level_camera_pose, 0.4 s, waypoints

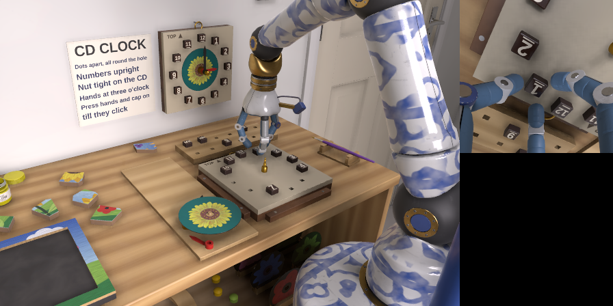R 82 434 885, -1 100 2, -78 0 -62, 33, tips 0 -23 145, 22 12 146, -21 12 146. Base. Camera 489, 1 46 89, 100 -3 0
R521608471499600502422500438033t500500500i500500500m500500500 B500500500

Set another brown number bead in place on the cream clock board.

R517600490499600501420500439035t500498501m499501500
